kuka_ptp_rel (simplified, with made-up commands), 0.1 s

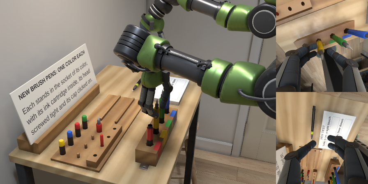R joints 19 2 99 23 -68 144, 525 -332 139, 0 1 -100, -97 -25 0, 30, tips 0 -24 145, 12 23 147, -12 23 146. L joints -16 -2 99 48 -100 90, 394 27 120, -5 -12 -99, -40 -91 13, 26, tips 0 22 145, 12 -21 146, -12 -21 146. Torso joints 822. Base. Camera 194 777 585, 29 -83 -47, -94 -33 1

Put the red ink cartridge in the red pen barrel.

R: GRIP(30.3)
L: PTP_REL {A1 0.01, A2 0.10, A3 2.15, A4 0.36, A5 -1.49, A6 1.71}
L: GRIP(26.2)
